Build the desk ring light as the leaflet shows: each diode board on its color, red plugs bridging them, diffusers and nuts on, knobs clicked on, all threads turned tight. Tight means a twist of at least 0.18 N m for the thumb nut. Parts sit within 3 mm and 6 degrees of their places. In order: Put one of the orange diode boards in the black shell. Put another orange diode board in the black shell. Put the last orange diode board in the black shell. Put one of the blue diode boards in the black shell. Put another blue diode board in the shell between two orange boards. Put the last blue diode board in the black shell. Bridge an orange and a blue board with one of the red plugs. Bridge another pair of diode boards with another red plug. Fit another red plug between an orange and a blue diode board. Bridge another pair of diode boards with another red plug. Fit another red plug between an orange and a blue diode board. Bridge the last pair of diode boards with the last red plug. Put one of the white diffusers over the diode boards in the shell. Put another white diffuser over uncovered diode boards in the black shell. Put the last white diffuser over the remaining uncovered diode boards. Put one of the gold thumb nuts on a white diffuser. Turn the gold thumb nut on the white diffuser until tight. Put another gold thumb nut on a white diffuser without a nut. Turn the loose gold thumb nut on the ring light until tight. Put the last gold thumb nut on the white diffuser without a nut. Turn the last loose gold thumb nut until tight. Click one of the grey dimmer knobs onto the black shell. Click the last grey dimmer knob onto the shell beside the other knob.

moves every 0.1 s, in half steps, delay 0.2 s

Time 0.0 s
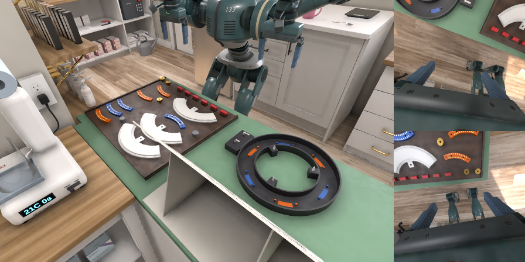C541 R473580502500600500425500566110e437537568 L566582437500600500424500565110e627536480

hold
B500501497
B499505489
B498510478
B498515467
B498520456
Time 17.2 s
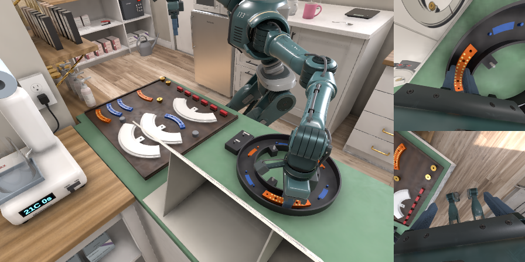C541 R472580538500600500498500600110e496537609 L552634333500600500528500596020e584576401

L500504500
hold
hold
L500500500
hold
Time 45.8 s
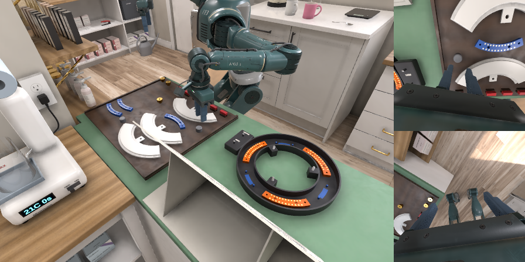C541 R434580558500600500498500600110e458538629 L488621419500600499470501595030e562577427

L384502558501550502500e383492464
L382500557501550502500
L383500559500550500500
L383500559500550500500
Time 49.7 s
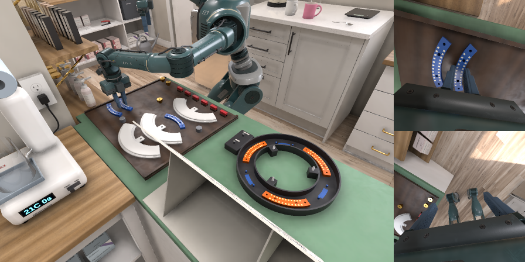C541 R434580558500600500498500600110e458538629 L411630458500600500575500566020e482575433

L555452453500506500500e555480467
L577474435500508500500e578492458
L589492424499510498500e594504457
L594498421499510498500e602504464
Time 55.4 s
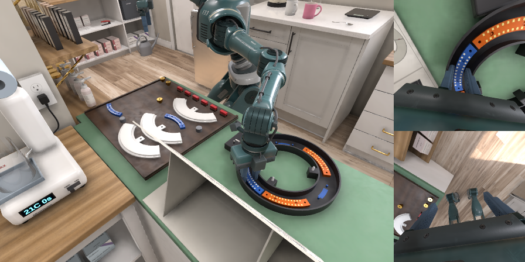C541 R434580558500600500498500600110e458538629 L531634354500600501597500524025e557578425

L480434514500498500500
L450450537500496500500
L420474557500492500500
L403492571500490500500
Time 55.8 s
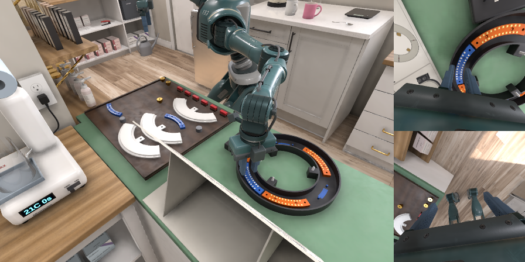C541 R434580558500600500498500600110e458538629 L528623357500600500597500525025e559575425

L398498575501488502505
L395502577501488502500
L395502577503488501500
L395502577503490501500e468508488
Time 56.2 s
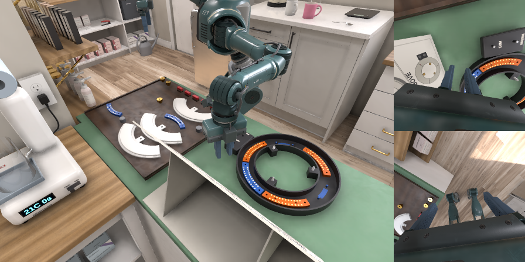C541 R434580558500600500498500600110e458538629 L508621371500600499595500532030e559575425

L397502576501490502500
L398500575501490502500
L398500575502488499500
L398500575502488499500
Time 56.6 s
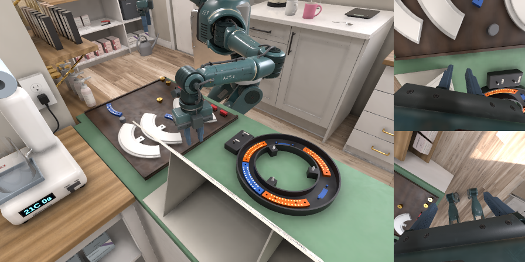C541 R434580558500600500498500600110e458538629 L486621387500600499592500540030e551575422

L397500576501490502500
L398500575501490502500
L398500575501490502500
L397502573500488500500
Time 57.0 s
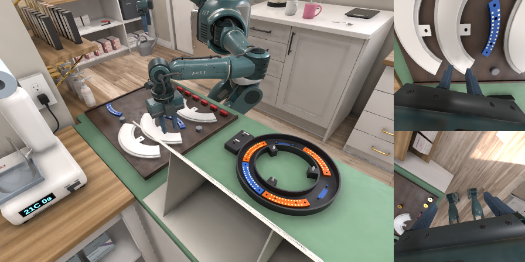C541 R434580558500600500498500600110e458538629 L465621403501600500588500547030e535574419

L397500573500488500500
L398500575501490502500
Re500500500 L400500573501490502500e402492516
L399500572500490500500
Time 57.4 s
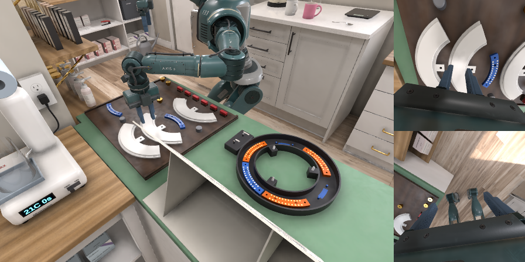C541 R434580558500600500498500600110e458538629 L443621419501600500584499554030e515574420

L397498573500490500500
L398502575500490500500
L401502571499490503500
L409506565499490503500
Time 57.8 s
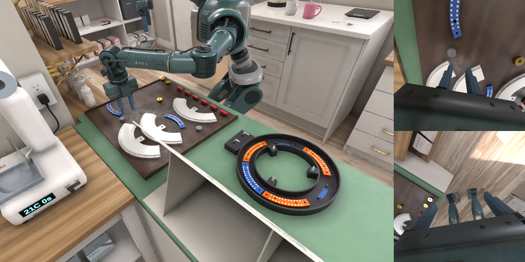C541 R434580558500600500498500600110e458538629 L422621435501600500580499560030e493572427

L420512557500492500500
L446516537500494500500
L470518520
L490512507
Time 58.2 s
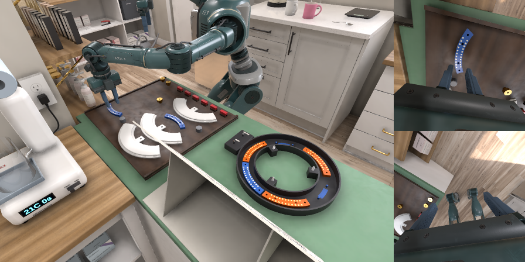C541 R434580558500600500498500600110e458538629 L404623448502600500576499565030e476573438

L498506501
hold
hold
hold
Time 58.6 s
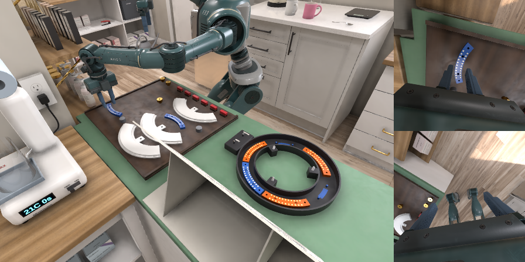C541 R434580558500600500498500600110e458538629 L401625450501600500575499566030e475574439

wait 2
L500508500
L500516500e502500496
L500524500e503502498
L498526501499500503500
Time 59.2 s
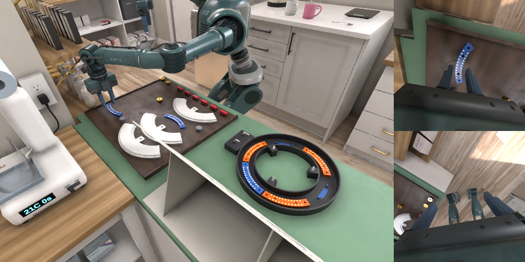C541 R434580558500600500498500600110e458537629 L401626450501600500575499566030e475574438

L500528500
L500520500
L500514500
L498508501
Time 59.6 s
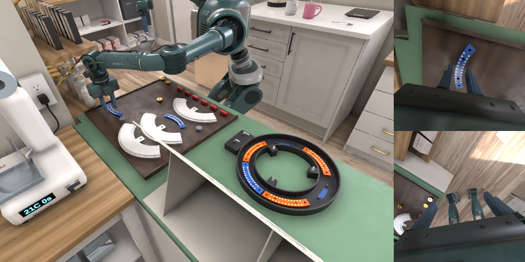C541 R434580558500600500498500600110e458538629 L401631450500600500575500566030e476576438

hold
hold
L501500502500500500480
hold
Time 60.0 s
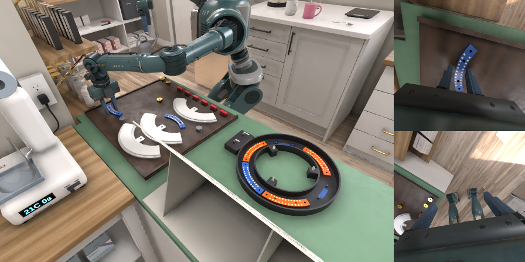C541 R434580558500600500498500600110e458538629 L401633450500600500575500566030e476576438

hold
hold
hold
hold
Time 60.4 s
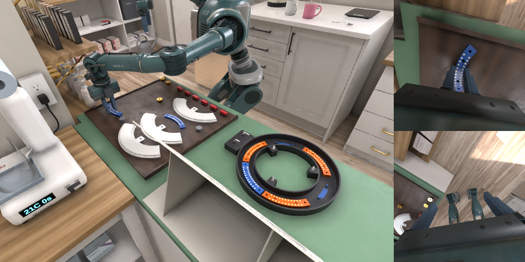C541 R434580558500600500498500600110e458538629 L401633450500600500575500566020e476576438

L499484498
L503466498500498500500
L519446489500494500500
L542438476500486500500
L573452457502476499500
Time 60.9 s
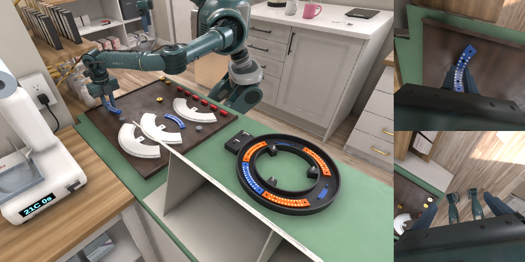C541 R434580558500600500498500600110e458538629 L403627449500600499574501567020e477574437

L598474445502468499500
L611492439502464499500
L614498436502462499500
L617500434501462497500
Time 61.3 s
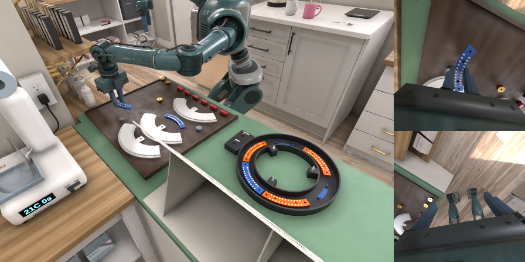C541 R434580558500600500498500600110e458538629 L424620437499600500555501583020e495573425

L617498434501462497500
L616498432502462499500
L615498431502460499500
L612498430502462499500
